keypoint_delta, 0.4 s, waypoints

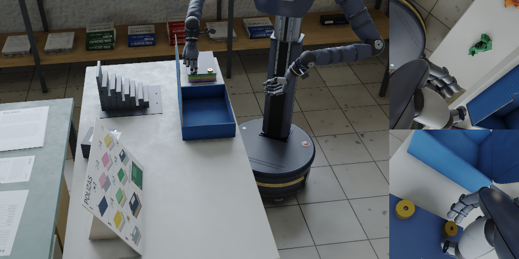R -21 1179 1970, -1 100 1, -6 1 -100, 33, tips 15 23 124, 24 71 125, 7 71 125, -10 40 61, -21 40 56. L 304 1140 1736, -97 21 8, -21 -98 2, 24, tips 15 -28 124, 21 -66 125, 4 -66 125, -12 -67 122, -28 -69 109. Base. Camera 2046, -1 62 78, 100 2 0

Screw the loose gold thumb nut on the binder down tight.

R500499499467501494537501504t500500500i500500500m500501500r500500504l500500503 L501500499498496501500505500t500500500i500500500m500500500r500500500l500500500 B500500500
